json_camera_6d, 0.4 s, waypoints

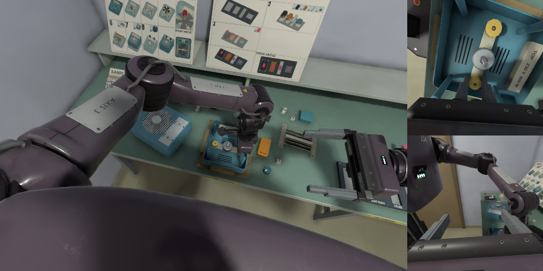R 223 50 365, -96 -6 28, 19 -87 45, 110. L 148 55 727, 0 50 86, 5 -86 50, 23. Base. Camera 703, 0 -50 -86
{"right": {"position": [0.223, 0.050, 0.365], "rotation": [-0.219, -0.487, -0.845, 0.187, -0.871, 0.454], "gripper": 0.110}, "left": {"position": [0.148, 0.055, 0.727], "rotation": [-0.999, -0.045, 0.029, 0.053, -0.863, 0.502], "gripper": 0.023}, "base": [0.000, 0.000, 0.000]}

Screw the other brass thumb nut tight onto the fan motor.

{"right": {"position": [0.223, 0.049, 0.365], "rotation": [-0.220, -0.486, -0.846, 0.187, -0.872, 0.453], "gripper": 0.110}, "left": {"position": [0.150, 0.055, 0.727], "rotation": [-0.524, -0.734, 0.432, 0.852, -0.456, 0.259], "gripper": 0.016}, "base": [0.000, 0.000, 0.000]}
